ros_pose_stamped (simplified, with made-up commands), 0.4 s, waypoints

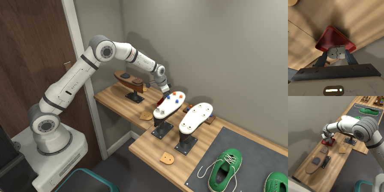R 664 -347 60, 21 -26 -94, 76 65 -1, 59. Camera -224 -668 778, 70 39 -60, 48 -88 -1
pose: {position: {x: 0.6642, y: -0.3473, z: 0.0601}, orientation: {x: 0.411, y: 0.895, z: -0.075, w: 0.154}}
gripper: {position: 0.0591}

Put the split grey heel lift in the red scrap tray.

pose: {position: {x: 0.6643, y: -0.3466, z: 0.0336}, orientation: {x: 0.411, y: 0.895, z: -0.075, w: 0.154}}
gripper: {position: 0.0510}
